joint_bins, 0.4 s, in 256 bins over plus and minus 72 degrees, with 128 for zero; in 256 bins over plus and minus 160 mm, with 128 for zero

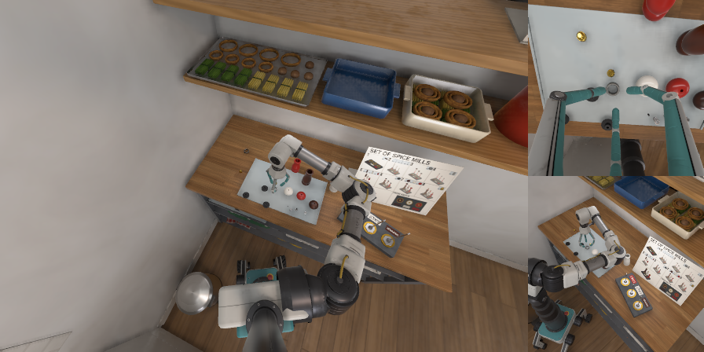R joints 73 38 -68 95 -104 101 16, 522 -120 66, -1 0 -100, -80 -60 1, 46, tips 0 -30 199, 26 15 199, -26 14 199. Torso joints 363. Base. Camera 70 -13 1011, 48 -4 -88, -10 -100 0

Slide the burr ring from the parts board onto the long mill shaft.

128 128 128 127 128 128 128 68 128 128 128 128 128 128 128 128 128 128 128 128 128
